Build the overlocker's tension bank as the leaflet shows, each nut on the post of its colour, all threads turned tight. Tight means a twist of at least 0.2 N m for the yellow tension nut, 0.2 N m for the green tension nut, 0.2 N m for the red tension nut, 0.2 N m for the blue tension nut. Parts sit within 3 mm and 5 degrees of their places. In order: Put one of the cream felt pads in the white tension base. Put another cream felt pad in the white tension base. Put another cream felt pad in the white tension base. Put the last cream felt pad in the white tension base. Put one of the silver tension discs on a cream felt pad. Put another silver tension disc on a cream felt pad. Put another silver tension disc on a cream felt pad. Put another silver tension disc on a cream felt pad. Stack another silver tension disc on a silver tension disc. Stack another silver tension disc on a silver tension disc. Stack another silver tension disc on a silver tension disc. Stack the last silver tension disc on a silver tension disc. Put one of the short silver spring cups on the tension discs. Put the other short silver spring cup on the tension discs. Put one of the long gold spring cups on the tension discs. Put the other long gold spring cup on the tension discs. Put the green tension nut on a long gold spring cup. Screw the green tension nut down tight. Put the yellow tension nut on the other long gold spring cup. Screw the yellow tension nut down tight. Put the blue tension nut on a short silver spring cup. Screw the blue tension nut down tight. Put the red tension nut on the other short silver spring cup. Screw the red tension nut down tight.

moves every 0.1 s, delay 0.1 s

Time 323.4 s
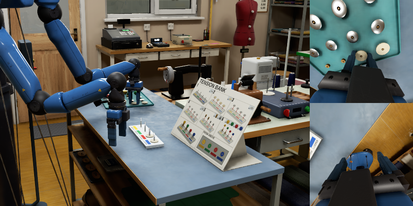C518 R466647583500600500474500403094e390612591 L469666772500600500597500476035e406614723

L500499500
L500497500
L500494500
L500488499
L500482495
L503480482500501500500
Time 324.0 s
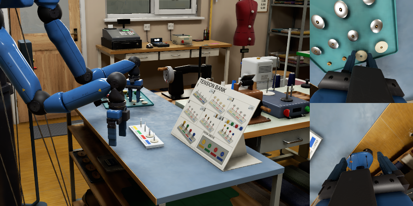C518 R466647583500600500474500403094e390612591 L470662772500600500597500476035e406614723

L505482467500503500500
L507487453500505500500
L509492444499507500500
L510495440499509500500
L510496438500511500500
